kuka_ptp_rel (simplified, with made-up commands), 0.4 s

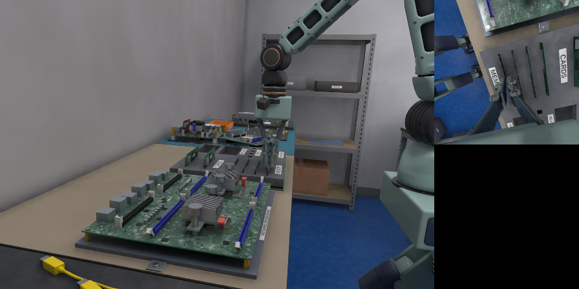R joints -7 11 -22 122 5 48 71, 397 -90 24, 0 0 -100, 100 0 0, 2. Torso joints 271. Base. Camera 354 792 252, 21 -96 -21, -97 -22 3

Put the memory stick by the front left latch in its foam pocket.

PTP_REL {A1 0.01, A2 0.10, A3 0.01, A4 -0.03, A5 0.05, A6 -0.05, A7 -0.03}
GRIP(12.0)
